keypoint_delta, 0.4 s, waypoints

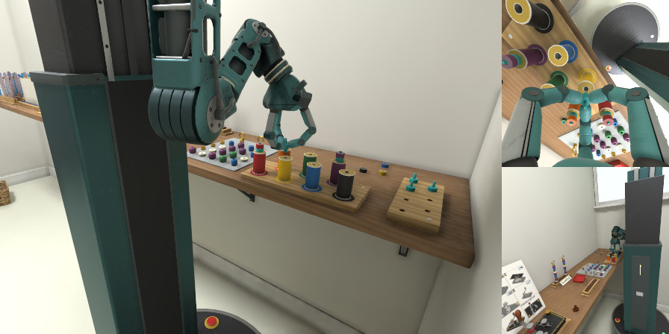R 85 186 608, 7 100 0, -97 7 21, 12, tips 0 -14 135, 13 7 136, -12 7 136. Base. Camera 278, 1 36 93, 100 -3 0

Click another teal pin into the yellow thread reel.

R500502500489500503512499498t500505497i491494493m508495494 B500500500
